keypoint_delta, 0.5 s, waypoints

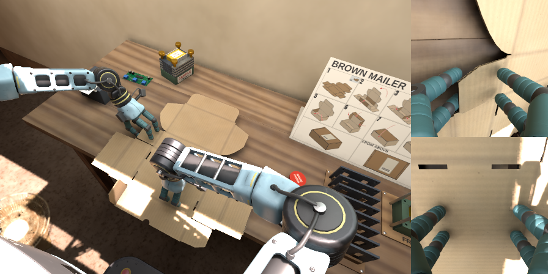R -42 651 286, 6 99 13, -42 14 -89, 80, tips 18 -48 131, 19 48 131, -19 48 131, -19 -48 131. L -169 640 482, 45 87 -21, 78 -50 -37, 41, tips 19 28 131, 19 -28 131, -19 -28 131, -19 28 132. Base. Camera 1512, 4 81 59, 100 -5 0

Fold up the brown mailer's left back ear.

R509507516487516477482490467t501500500i500502500m500499501r500500500 L541461481498502502505497499t500500499i500500500m500501500r500500500 B500500500
